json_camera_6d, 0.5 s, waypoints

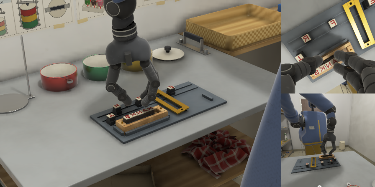R -13 11 1229, 14 85 52, 99 -14 -2, 22, tips 0 -23 177, 15 21 178, -15 23 178. Camera 1465, -2 -89 -45
{"arm": {"position": [-0.013, 0.011, 1.229], "rotation": [-0.054, -0.514, 0.856, 0.989, -0.144, -0.024], "gripper": 0.022, "thumb": [0.000, -0.023, 0.177], "index": [0.015, 0.021, 0.178], "middle": [-0.015, 0.023, 0.178]}}

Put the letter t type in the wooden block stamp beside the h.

{"arm": {"position": [-0.074, 0.017, 1.219], "rotation": [-0.803, -0.380, 0.458, 0.595, -0.474, 0.649], "gripper": 0.022, "thumb": [0.000, -0.023, 0.177], "index": [0.015, 0.022, 0.178], "middle": [-0.015, 0.023, 0.178]}}
